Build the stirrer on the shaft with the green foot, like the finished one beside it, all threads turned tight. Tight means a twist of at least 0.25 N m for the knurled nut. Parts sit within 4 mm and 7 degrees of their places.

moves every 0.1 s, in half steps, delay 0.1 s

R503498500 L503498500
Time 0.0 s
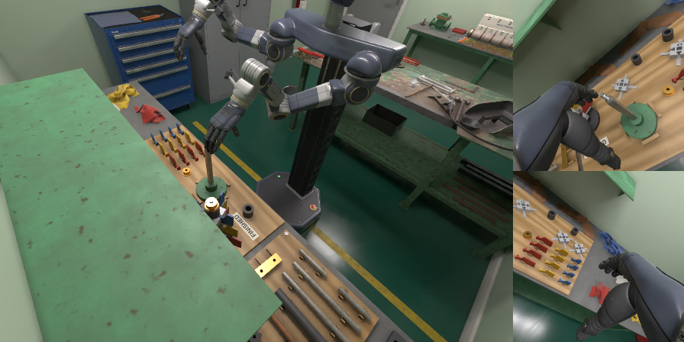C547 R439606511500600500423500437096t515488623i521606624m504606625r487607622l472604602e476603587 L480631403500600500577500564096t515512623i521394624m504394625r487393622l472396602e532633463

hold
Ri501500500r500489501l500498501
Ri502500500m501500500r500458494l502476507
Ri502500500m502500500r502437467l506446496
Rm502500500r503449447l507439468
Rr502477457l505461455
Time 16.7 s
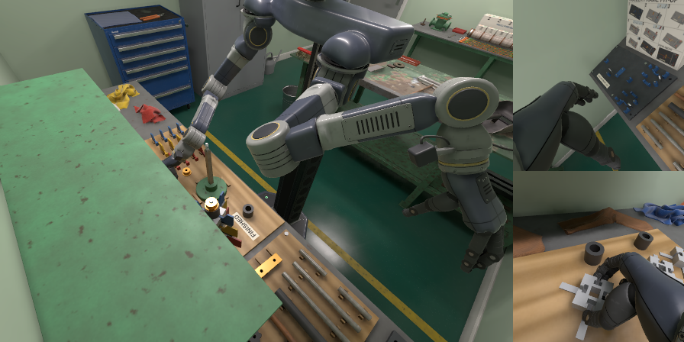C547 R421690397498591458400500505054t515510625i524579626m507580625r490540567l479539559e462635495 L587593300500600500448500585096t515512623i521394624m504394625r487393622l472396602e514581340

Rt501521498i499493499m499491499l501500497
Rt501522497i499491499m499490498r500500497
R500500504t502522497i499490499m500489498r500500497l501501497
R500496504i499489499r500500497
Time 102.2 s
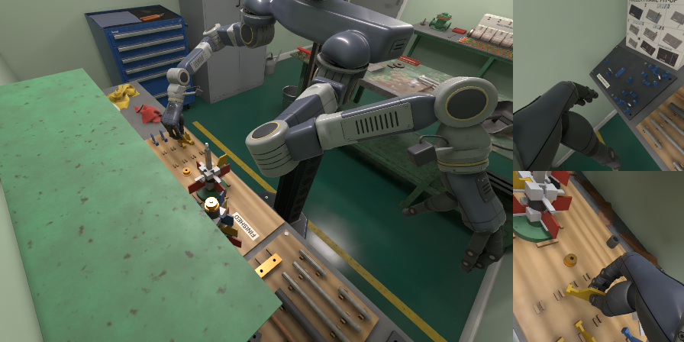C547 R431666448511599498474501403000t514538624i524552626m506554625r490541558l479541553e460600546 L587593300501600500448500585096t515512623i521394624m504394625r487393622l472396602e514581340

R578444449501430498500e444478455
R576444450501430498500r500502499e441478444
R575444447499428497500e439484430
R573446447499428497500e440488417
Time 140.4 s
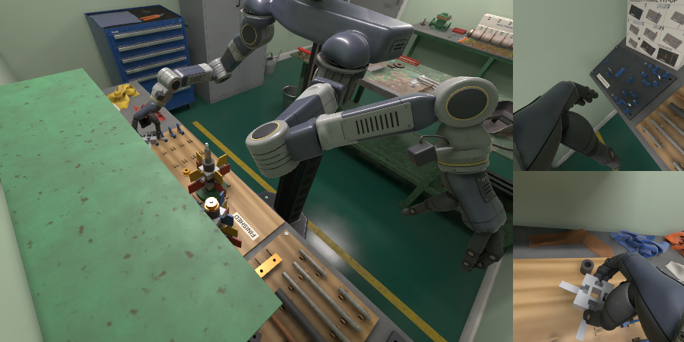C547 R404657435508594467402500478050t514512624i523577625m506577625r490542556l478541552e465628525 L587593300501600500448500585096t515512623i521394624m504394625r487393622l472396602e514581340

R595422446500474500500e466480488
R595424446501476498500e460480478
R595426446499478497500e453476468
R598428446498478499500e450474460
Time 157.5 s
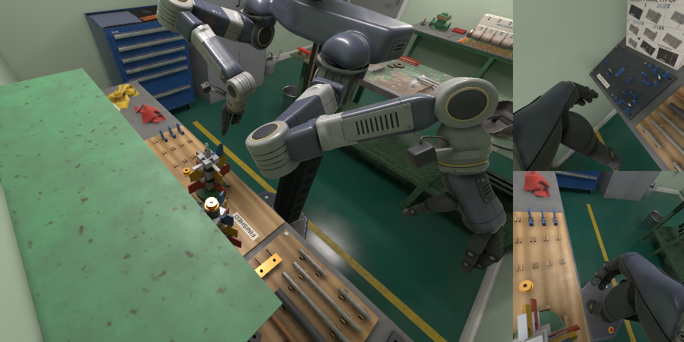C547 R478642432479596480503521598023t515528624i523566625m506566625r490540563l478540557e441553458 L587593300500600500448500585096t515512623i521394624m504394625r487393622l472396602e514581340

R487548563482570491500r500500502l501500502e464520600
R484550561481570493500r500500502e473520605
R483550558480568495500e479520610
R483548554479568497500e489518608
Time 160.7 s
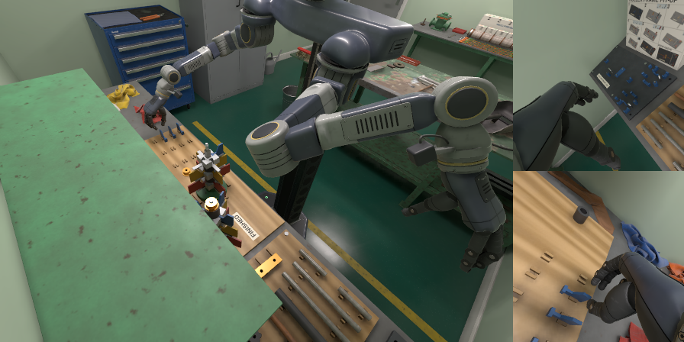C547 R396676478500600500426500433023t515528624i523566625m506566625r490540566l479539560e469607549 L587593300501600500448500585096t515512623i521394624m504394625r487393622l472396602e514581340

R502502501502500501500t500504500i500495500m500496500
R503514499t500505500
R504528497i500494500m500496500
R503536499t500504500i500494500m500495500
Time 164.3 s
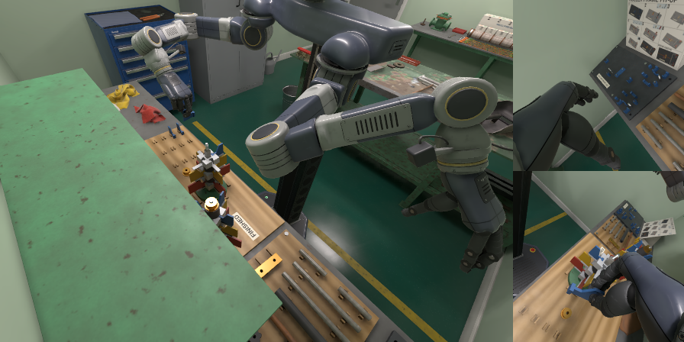C547 R446624429500600500582500442000t515538624i524552626m506554625r490542556l478542551e435582517 L587593300501600500448500585096t515512623i521394624m504394625r487393622l472396602e514581340

R582494424496438498500e480498372
R582502424495438497500e493502369
R579510425494440499500e506504365
R575518425496440500500e519506365
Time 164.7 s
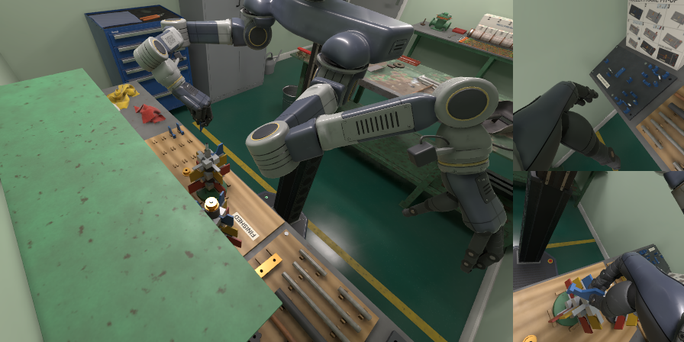C547 R463622413502600498599498486000t515538624i524552626m506554625r490542556l478542551e430581489 L587593300501600500448500585096t515512623i521394624m504394625r487393622l472396602e514581340

R566522428496438498500e534504363
R552530434498436499500e546500369
R537534442499438502500
R515536456500442504500
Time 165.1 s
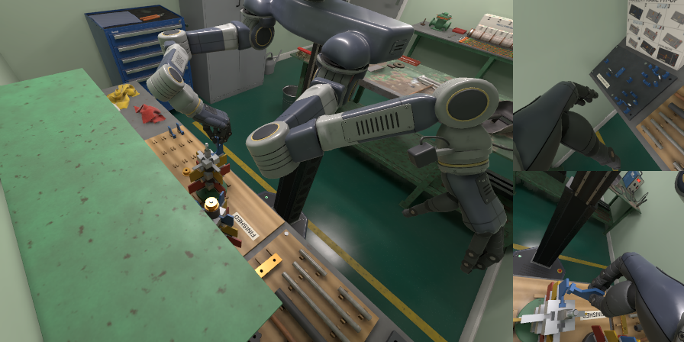C547 R476626398504600497596497527000t515538624i524552626m506554625r490542556l478542551e438581460 L587593300501600500448500585096t515512623i521394624m504394625r487393622l472396602e514581340

R495536469501448507500
R486528484501462507500
R484516497500476504500
R489506504501488503500
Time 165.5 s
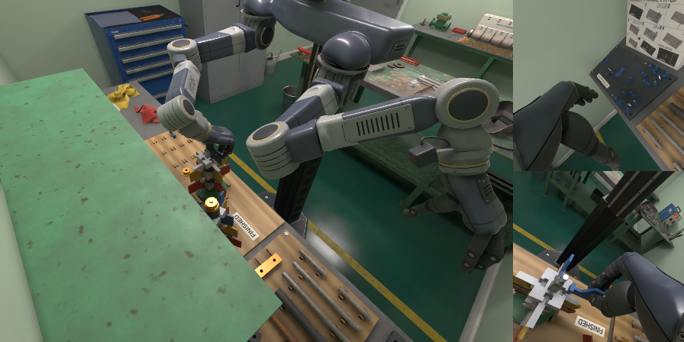C547 R478635389502600500577499563000t515538624i524552626m506554625r490542556l478542551e449582443 L587593300500600500448500585096t515512623i521394624m504394625r487393622l472396602e514581340

hold
R501498503499500502500
hold
R501498503500502500500
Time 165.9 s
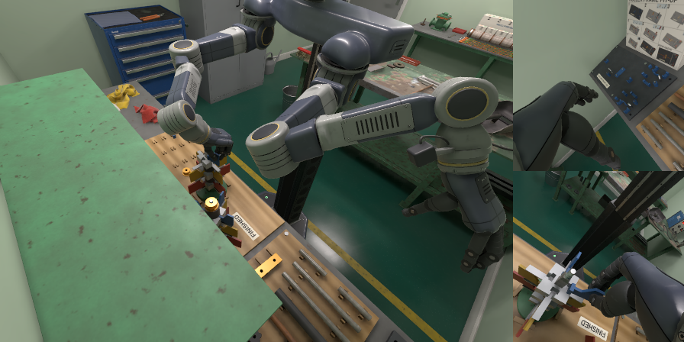C547 R476636389500600500572500569000t515538624i524552626m506554625r490542556l478542551e450581442 L587593300501600500448500585096t515512623i521394624m504394625r487393622l472396602e514581340

R503498504507508499500
R505500504515516496500
R505504504512512497500
R503506504t503514495i497490495r500501500
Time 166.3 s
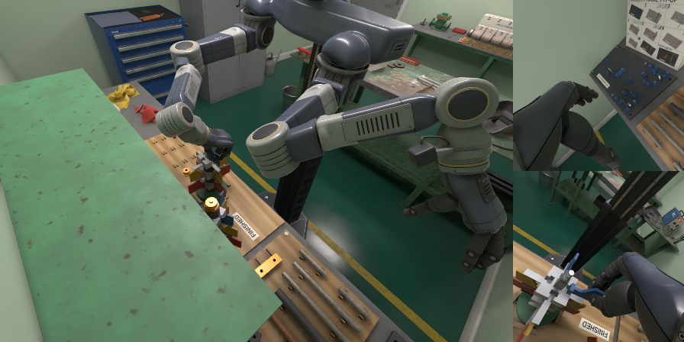C547 R477636389501600506576495564000t515538624i524552626m506554625r490542556l478542551e451582441 L587593300500600500448500585096t515512623i521394624m504394625r487393622l472396602e514581340

R500510504e503498499
R500512504
R500514504
R501516503
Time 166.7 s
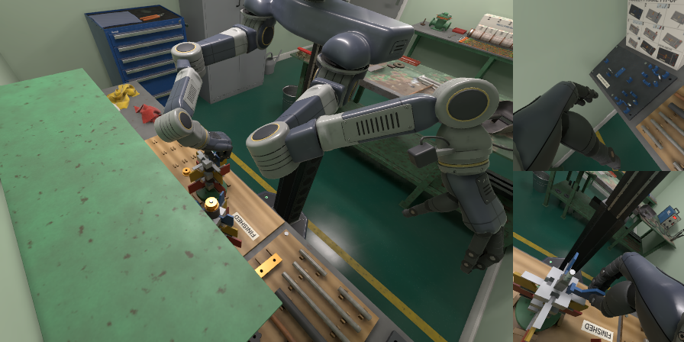C547 R477638389501600508577494563000t515538624i524552625m506554625r490543556l478542551e452583440 L587593300500600500448500585096t515512623i521394624m504394625r487393622l472396602e514581340

R501516503
R503514504
R503510504
R501506503
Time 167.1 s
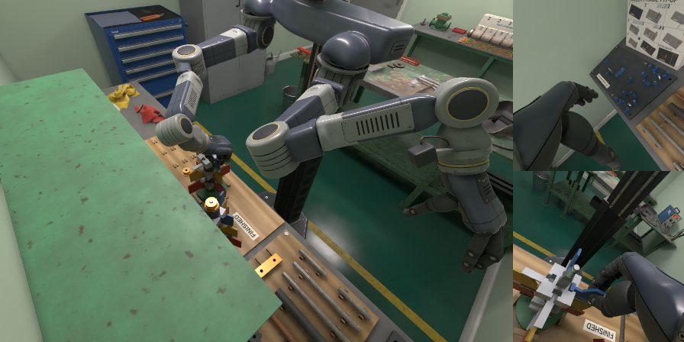C547 R477642389502600508577494563000t515538624i524552625m506554625r490543556l478542551e453585440 L587593300500600500448500585096t515512623i521394624m504394625r487393622l472396602e514581340

hold
R502500505
hold
hold
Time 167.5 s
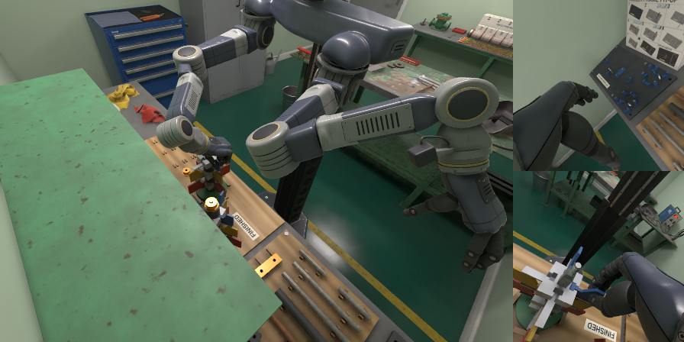C547 R477643389501600508577494563000t515538624i524552625m506554625r490543556l478542551e453585440 L587593300500600500448500585096t515512623i521394624m504394625r487393622l472396602e514581340

R501498503t502511497i498493498m500496498
R501496503t501504499i499498499m500498499
R501490503t500499500i500501500m500501500
R501482503t500498500i500502500m500502500
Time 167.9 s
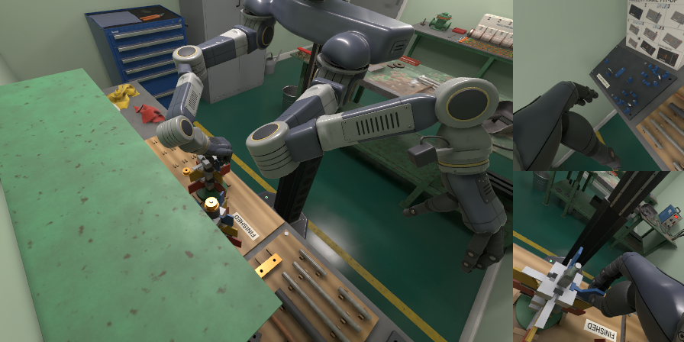C547 R477643389501600508577494563001t515537624i524552626m506554625r490543556l478542551e453585440 L587593300500600500448500585096t515512623i521394624m504394625r487393622l472396602e514581340

R503470504t500497500i500503500m500503500
R503460508497504501500t500496500i500504500m500504500
R506462529494514504500t500491500i500512500m500509500r500498503l501498502e462482537
R508472551493526505500t500494500i500510500m500508500r500499503l501497503
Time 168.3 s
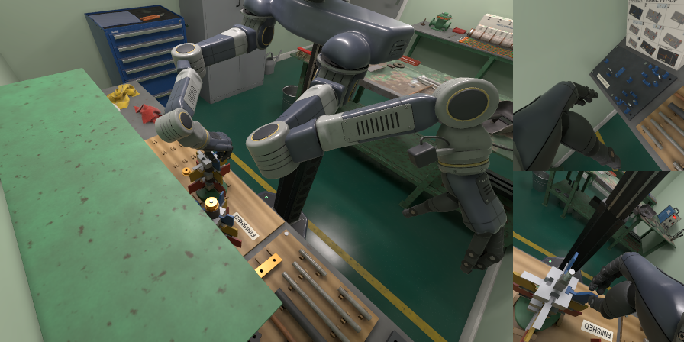C547 R477638389501600508577494563006t515535624i524555626m506557625r490543556l478542551e451583441 L587593300500600500448500585096t515512623i521394624m504394625r487393622l472396602e514581340

R510482567491534505500r500498506l500499504
R510488574491538505500r500500504l500499503
R507496577490542506500m500501500r500500503e451510614
R503502580488548507500r500500502l501500502e459508625
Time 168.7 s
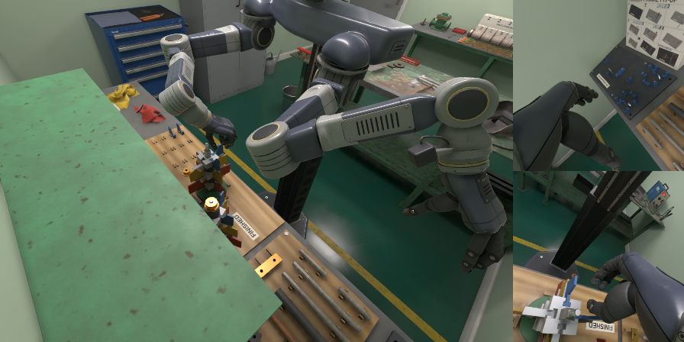C547 R478633399498600501589501546022t515528624i524565626m506565625r490541561l478540555e438583459 L587593300500600500448500585096t515512623i521394624m504394625r487393622l472396602e514581340

R497510583488552507500r500500502l501500502e470514639
R491518587488554507500r500500502e484516646
R481526584486556506500r500500502l500500502e501518652
R472532580486558506500e520524655
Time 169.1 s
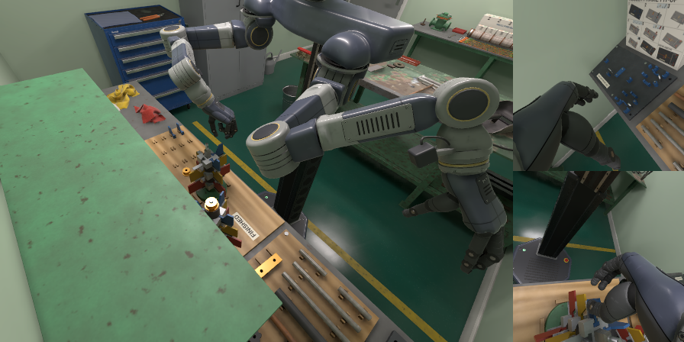C547 R477635418490599493599510505023t515528624i524566626m506566625r490541564l479539557e431585489 L587593300500600500448500585096t515512623i521394624m504394625r487393622l472396602e514581340

R463538575488558507500r500499501l500500502e537524652
R456544572488560507500r500499501e556526645
R451548567488560510500e570526634
R446548565489562508500e582524618
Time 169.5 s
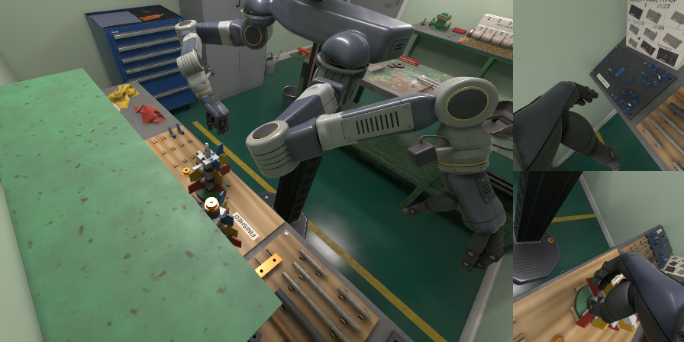C547 R468643434481598489591513461023t515528624i524566626m506566625r490541566l478539560e438590522 L587593300500600500448500585096t515512623i521394624m504394625r487393622l472396602e514581340

R441550560492564507500e585522599
R438552559494564508500e583518581
R434548557497566505500e576520559
R433544554501568503500e568526542
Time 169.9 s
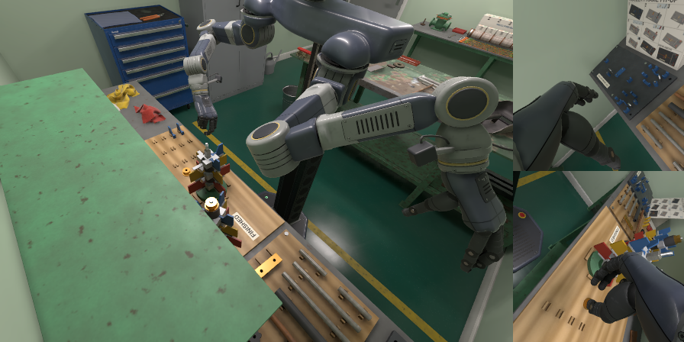C547 R455655447471596494562514422023t515528624i524566626m506566625r490540566l478539560e456595545 L587593300500600500448500585096t515512623i521394624m504394625r487393622l472396602e514581340

R432542552503568499500
R432538549502568496500
R429534550502568492500
R429530550499568488500
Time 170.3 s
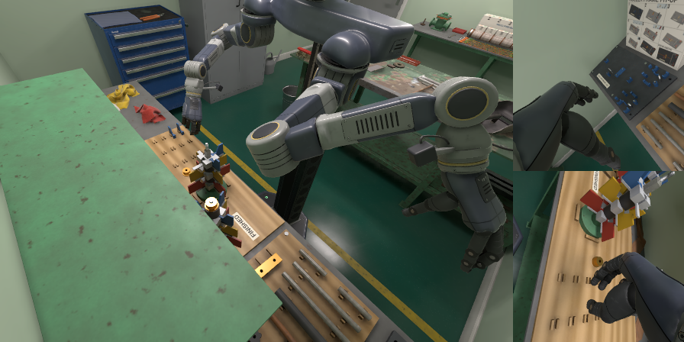C547 R440664458473596510515514402023t515528624i524566626m506566625r490540566l478539560e469602552 L587593300500600500448500585096t515512623i521394624m504394625r487393622l472396602e514581340

R427528553494568484500
R425526557491566482500
R424524561485564481500
R422522564480562481500
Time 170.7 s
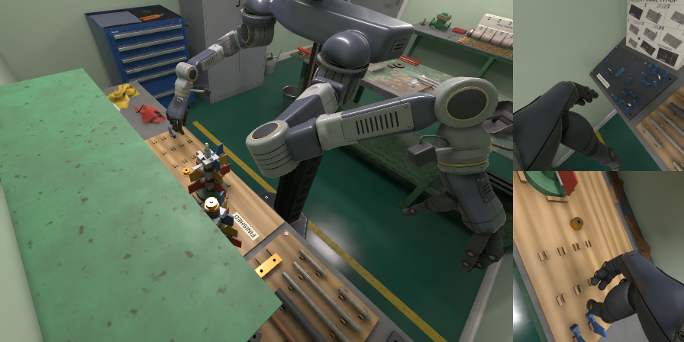C547 R424671470492598516467512406023t515528624i524566626m506566625r490540566l478539560e476608552 L587593300501600500448500585096t515512623i521394624m504394625r487393622l472396602e514581340

R425520566474556485500
R432518562472548489500e522522495
R449514549478534494500e513516495
R468508533486520497500e509512495
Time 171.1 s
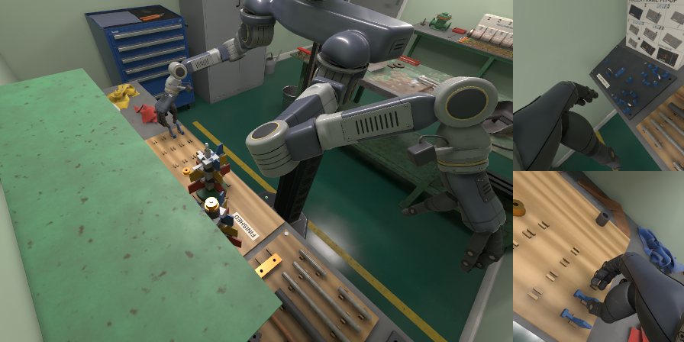C547 R408675482509600497432504427023t515528624i524566626m506566625r490540566l478539560e481614551 L587593300500600500448500585096t515512623i521394624m504394625r487393622l472396602e514581340

R488502516491510500500e506508496
R498500504
hold
R503498499502498501500
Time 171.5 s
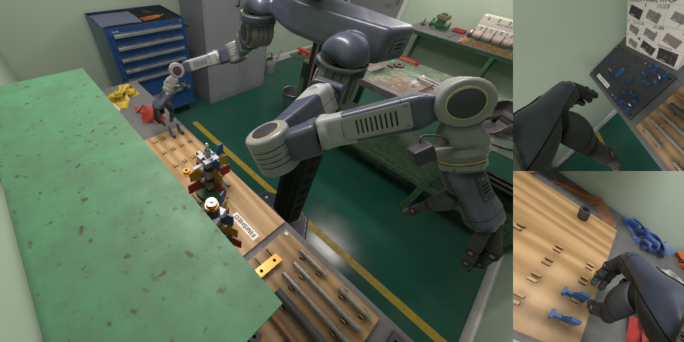C547 R403677486509599489425500434023t515528624i524566626m506566625r490540566l478539560e483616550 L587593300501600500448500585096t515512623i521394624m504394625r487393622l472396602e514581340

R503502499t500505500i500494499m500496500
R504514497
R505528494t500505500i500494500m500496500
R507536495502498501500t500505500i500496500m500496500
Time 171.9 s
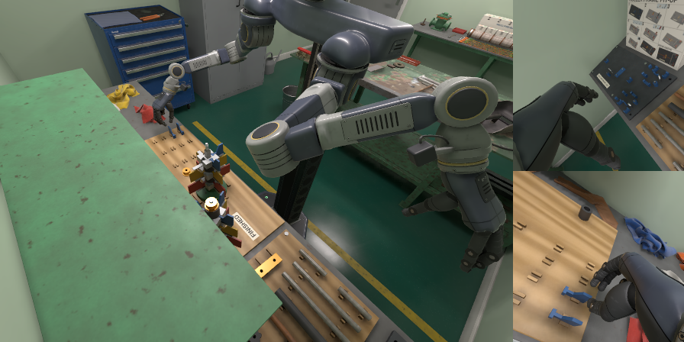C547 R404678486509599490426500433016t515531624i524561625m506563625r490540566l478539560e483616550 L587593300501600500448500585096t515512623i521394624m504394625r487393622l472396602e514581340

R506536496t500504500i500496500m500496500
R505528498t500505500i500495500m500496500
R505518498t500505500i500495500m500495500
R502508501t500505500i500495500m500495500
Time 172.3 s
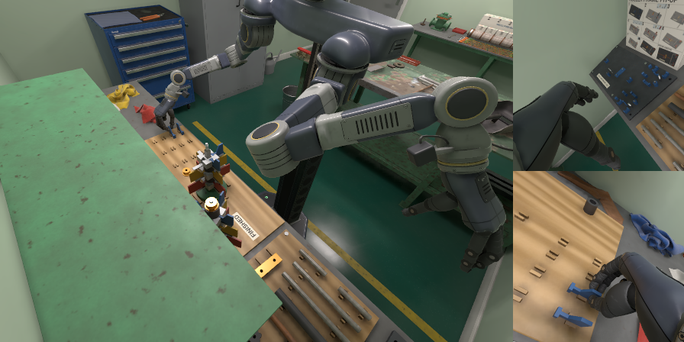C547 R404685485509599491426500433007t515536625i524557625m506559625r490540566l478539560e483619547 L587593300501600500448500585096t515512623i521394624m504394625r487393622l472396602e514581340

Rt500500499i500499500m500495500
R502500501t500504498i499497499m500499499
Rt501510496i498495498m500498498r500500498l501500498
Rt502516495i498493497m500496497r500500497
